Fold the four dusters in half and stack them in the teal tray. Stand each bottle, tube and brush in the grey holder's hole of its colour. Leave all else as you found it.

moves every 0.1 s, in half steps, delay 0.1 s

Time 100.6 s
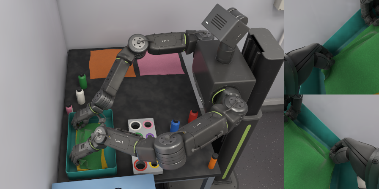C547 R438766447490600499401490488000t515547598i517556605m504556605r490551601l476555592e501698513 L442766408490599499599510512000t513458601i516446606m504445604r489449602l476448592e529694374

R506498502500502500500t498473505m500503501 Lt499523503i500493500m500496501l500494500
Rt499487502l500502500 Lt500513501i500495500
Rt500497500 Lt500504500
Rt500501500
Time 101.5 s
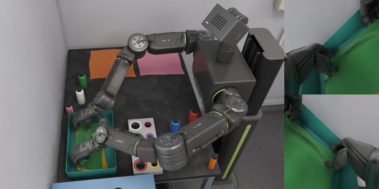C547 R439766447490599499401490488027t513520604i518559605m504559605r489559602l477561592e501698513 L443766408490599499599510512027t513481604i517441605m504441605r489440602l476439592e529694373

R502470504500500498500 L502470500e498478506
R502458506 L504460500500500496500
R504450506500500496500 L506450500500500494500
R506444506500498494500 L508446500500500494500
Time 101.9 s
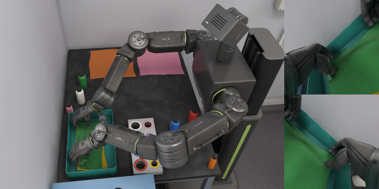C547 R439761447491600499401491488027t513520604i518559605m504559605r489559602l477561592e501695514 L443761408491600499599509512027t513481604i517441605m504441605r489440602l476439592e530691373

R512442505500498494500 L510442503500500494500
R516444505500500494500 L516444503500500494500
R522444505500500494500 L522444503500500494500
R526446505500500494500 L526444503500500494500
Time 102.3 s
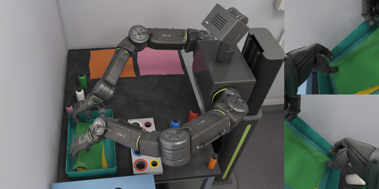C547 R440752448494600499401494488027t513520604i518559605m504559605r489559602l477561592e501690517 L445752408495600499599505512027t513481604i517441605m504441605r489440602l476439592e531686372

R532448504502500492500 L530448506500500492500e514468495
R532452504502500492500 L530452506500500492500
R526464503 L526464505
R520476503500500496500 L518476505500500496500
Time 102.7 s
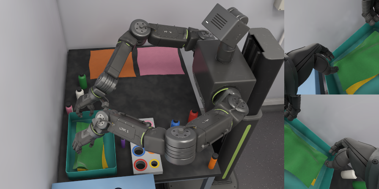C547 R445743448498600500401498488027t513520604i518559605m504559605r489559602l477561592e502684519 L450743409499600499599501512027t513481604i517441605m504441605r489440602l476439592e535681370

L510488505
R506494502
L504496502
hold
hold
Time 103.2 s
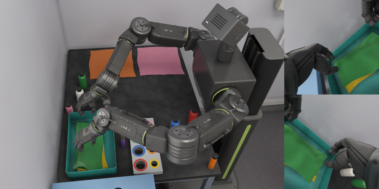C547 R447741449500600500401500488027t513520604i518559605m504559605r490559602l477561592e502682520 L452741409500600500599500512027t513481604i517441605m504441605r489440602l476439592e536679370

B500500499
B500500493
B500500480
B500500466
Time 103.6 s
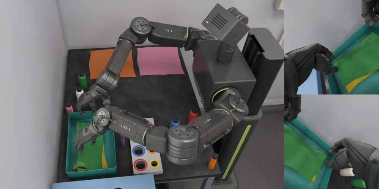C547 R447741450500600500401500489027t513520604i518559605m504559605r490559602l477561592e503682521 L452741410500600500599500511027t513481604i517441605m504441605r489440602l476439592e535679370

B500500452
B500500441
B500500433
L502498502 B500500428
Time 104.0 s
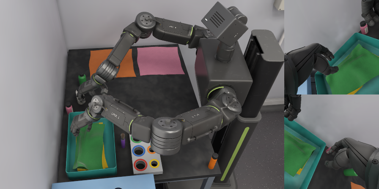C547 R445741470500600500400500502027t513520604i518559605m504559605r489559602l477561592e509682533 L444741430500600500600500498027t513481604i517441605m504441605r489440602l476439592e522679379

B500500424
B500500424
B500500428
B500500435
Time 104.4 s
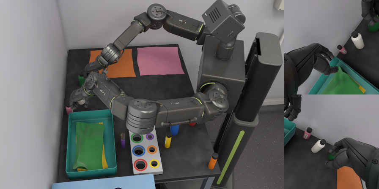C547 R447741504500600500403500523027t513520604i518559605m504559605r490559602l477561592e524682551 L438741465500600500597500477027t513481604i517441605m504441605r489440602l476439592e503679399

B500500445
B500500456
B500500469
B500500483
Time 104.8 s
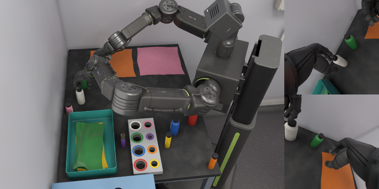C547 R454741529500600500408500539027t513520604i518559605m504559605r489559602l477561592e538682563 L439741492500600499592500461027t513481604i517441605m504441605r489440602l476439592e492679416

hold
hold
hold
hold
